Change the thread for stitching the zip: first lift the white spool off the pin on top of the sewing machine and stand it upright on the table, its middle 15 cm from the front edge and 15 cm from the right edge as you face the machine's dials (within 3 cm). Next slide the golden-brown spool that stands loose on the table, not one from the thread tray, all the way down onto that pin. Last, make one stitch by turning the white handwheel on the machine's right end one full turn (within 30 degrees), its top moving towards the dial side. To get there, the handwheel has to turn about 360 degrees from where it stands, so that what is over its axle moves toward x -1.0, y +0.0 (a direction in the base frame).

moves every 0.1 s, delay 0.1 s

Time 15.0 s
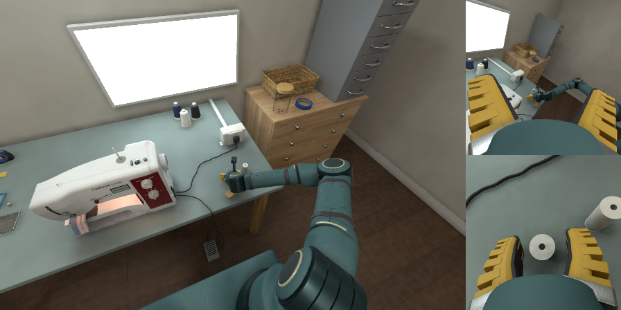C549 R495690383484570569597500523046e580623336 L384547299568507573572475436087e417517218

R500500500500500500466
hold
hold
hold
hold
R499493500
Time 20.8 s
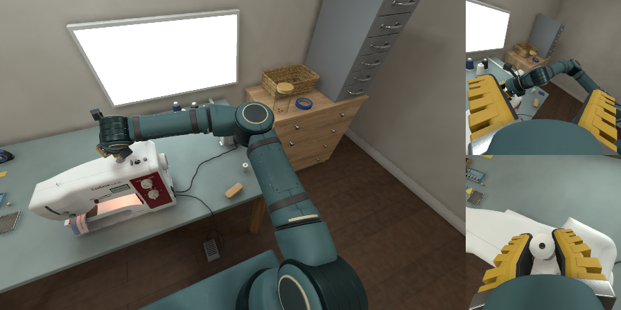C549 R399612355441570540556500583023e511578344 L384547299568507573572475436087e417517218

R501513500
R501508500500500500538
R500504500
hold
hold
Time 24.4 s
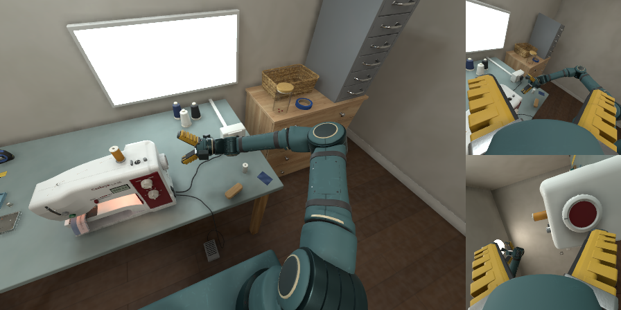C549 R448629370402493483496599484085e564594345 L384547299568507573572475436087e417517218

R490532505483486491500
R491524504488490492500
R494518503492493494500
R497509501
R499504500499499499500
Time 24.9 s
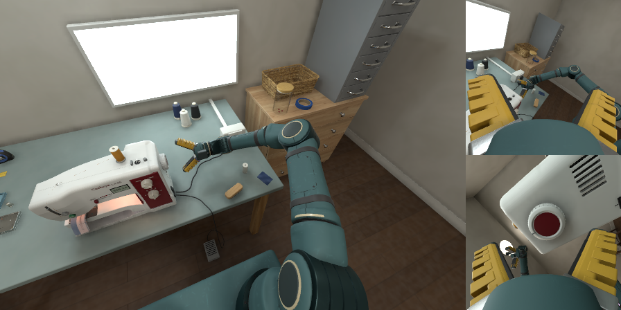C549 R444643372407500463516590460085e546596349 L384547299568507573572475436087e417517218

hold
hold
R493499498
R485499494
R476500490
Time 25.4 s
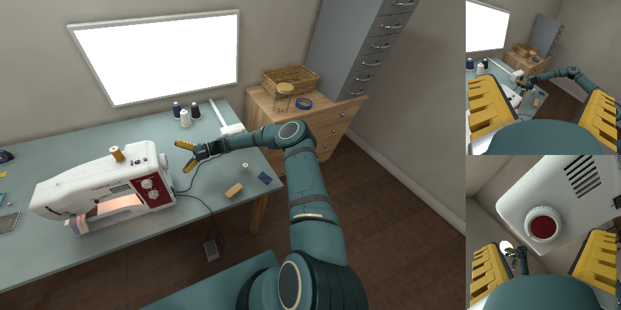C549 R443644372408500462517590459085e545597350 L384547299568507573572475436087e417517218

R471500488
R474500489
R482500493
R491500497
R497500499
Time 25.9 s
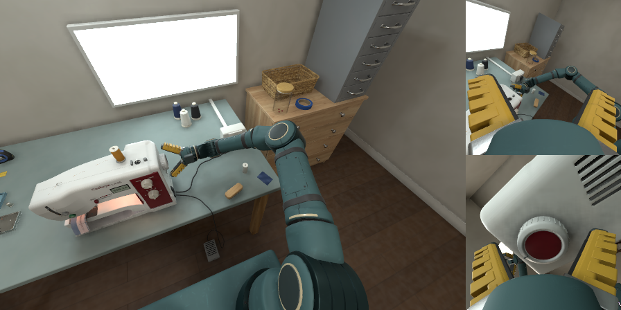C549 R431644367408500462517590459085e537598350 L384547299568507573572475436087e417517218

hold
R500500500500500500460
R500500500500500500460
R500500500500500500460
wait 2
R500500500500500500467
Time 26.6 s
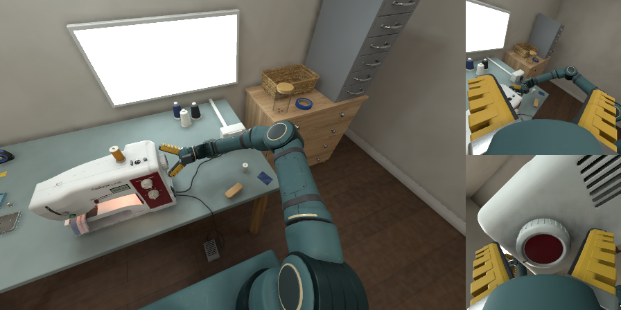C549 R430644366408500462517590459077e537598350 L384547299568507573572475436087e417517218

hold
hold
hold
hold
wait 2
R500500500513500505500e505506500
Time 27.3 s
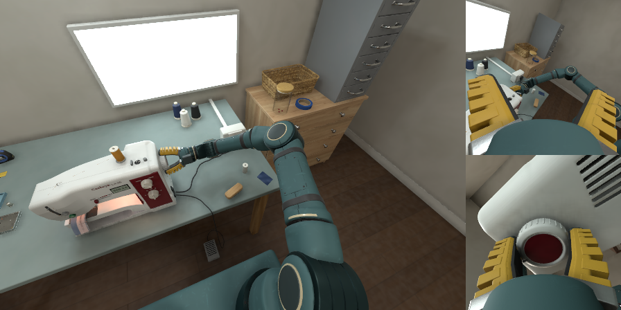C549 R430644366408500462517590459058e537598350 L384547299568507573572475436087e417517218

R499500500527500511500
R500500500540500516500
R499500500547500519500
R499500500551500521500e509519499
R499500500553500522500
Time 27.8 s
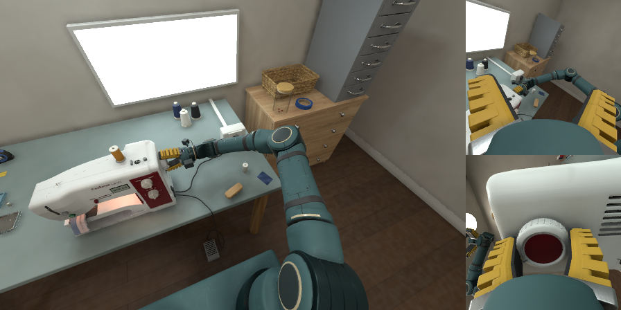C549 R430644366408500462492598519058e540603350 L384547299568507573572475436087e417517218

R499500500553500522500
R499500500553500522500e509522497
R499500500552500522500
R499500500551500521500
R499500500552499521500e505524495
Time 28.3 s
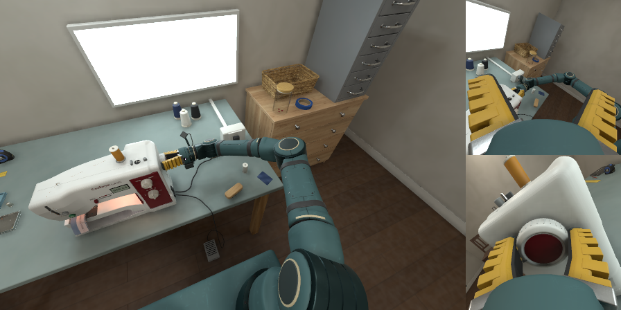C549 R430644366407500462464532588058e545613349 L384547299568507573572475436087e417517218

R499500500552499521500
R499500500552499521500
R499500500553499522500
R499500500552499521500
R499500500551499521500e499523493
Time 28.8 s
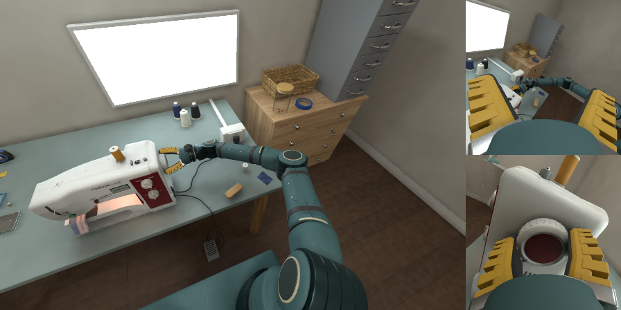C549 R430644366407500462471435570058e548625346 L384547299568507573572475436087e417517218

R499500500553500521500
R499500500553500521500
R499500500552500521500e496523491
R499500500552500521500
R499500500552500521500
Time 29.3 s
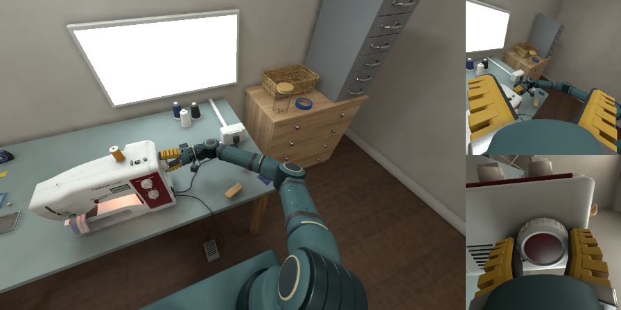C549 R430644366407500462506401485057e548636342 L384547299568507573572475436087e417517218

R499500500553499522500
R499500500552499522500
R499500500553500522500e495512495
R499500500553500522500e498504499
R499500500552499521500e498500501
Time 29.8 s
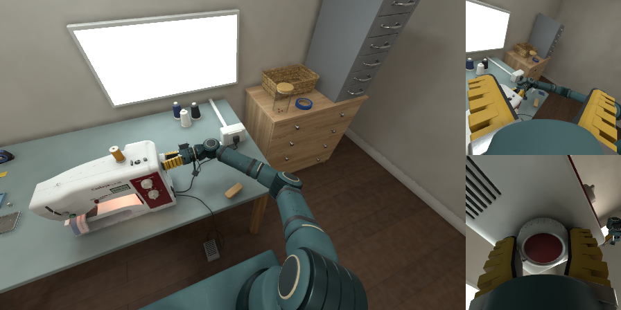C549 R430644366407500462535464413057e546645338 L384547299568507573572475436087e417517218

R499500500553499521500e498499501
R499500500552499521500e498500500
R499500500552499521500e499498501
R499500500551499520500e498499500
R499500500545499518500e499498501
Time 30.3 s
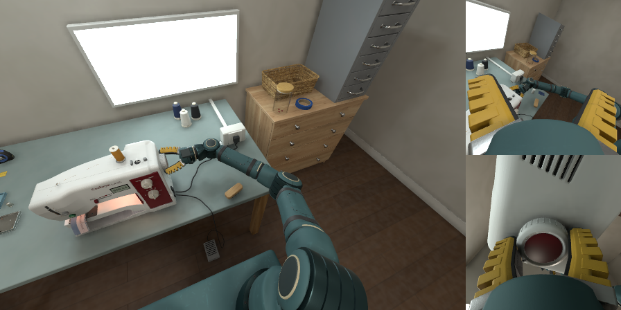C549 R430644367407500462530561427057e546645338 L384547299568507573572475436087e417517218

R499500500535499514531
R499500500519500508500
hold
R499500499501499500500
hold
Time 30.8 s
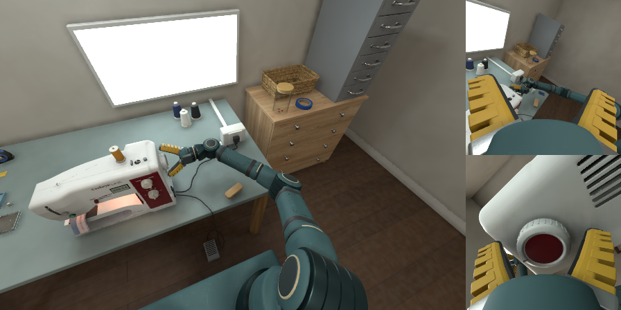C549 R430644367407500462516590459086e545646337 L384547299568507573572475436087e417517218

hold
hold
hold
R505500502
R511500505
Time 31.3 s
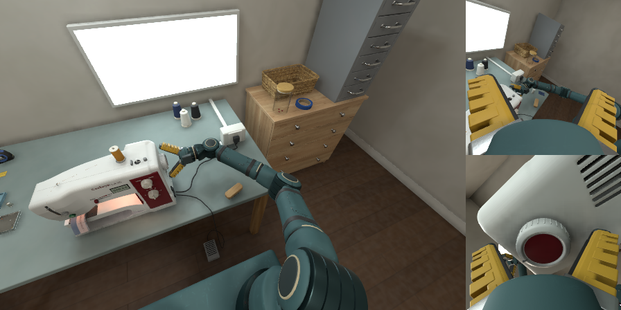C549 R430644366408500462517590459087e545646338 L384547299568507573572475436087e417517218

R519500508
R526500509
R534500507
R538500504
R536500500
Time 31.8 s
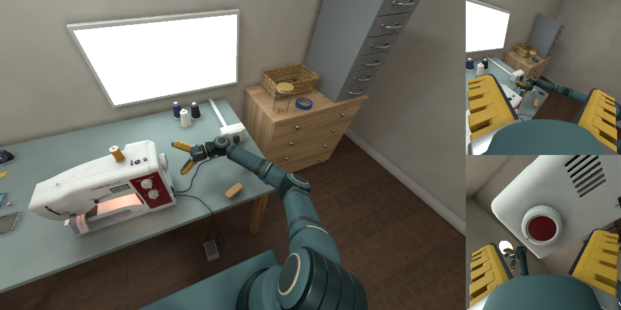C549 R443644370408500462517590459087e553646336 L384547299568507573572475436087e417517218

R530500497
R522500496
R514500497
R507500498
hold
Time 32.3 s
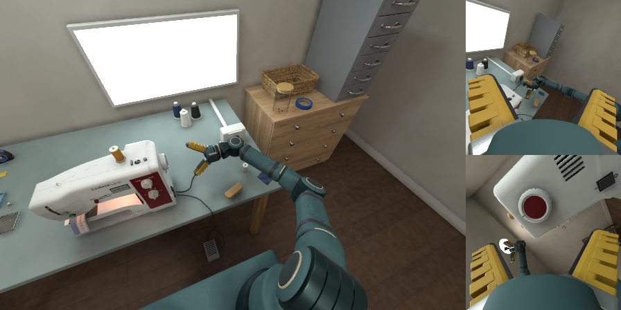C549 R456644369408500462517590459087e564646333 L384547299568507573572475436087e417517218

hold
hold
hold
hold
hold
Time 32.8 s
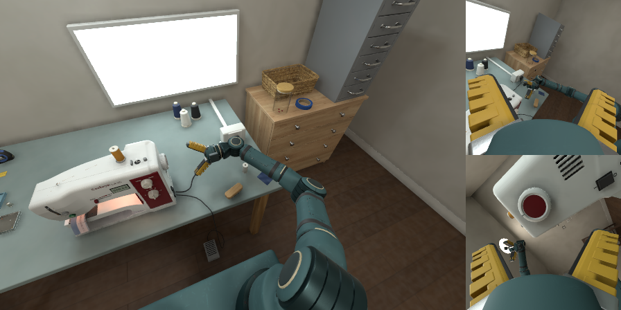C549 R456644369408500462517590459087e565646333 L384547299568507573572475436087e417517218

hold
hold
hold
hold
hold
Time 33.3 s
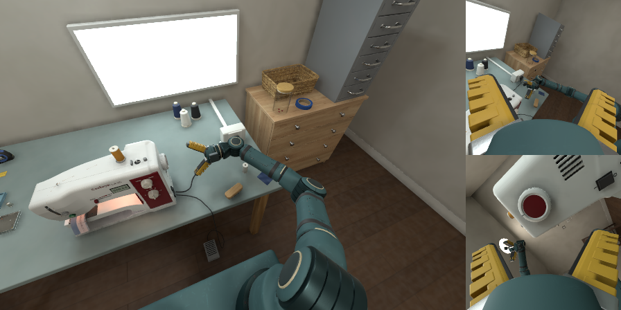C549 R456644369408500462517590459087e565646333 L384547299568507573572475436087e417517218

done
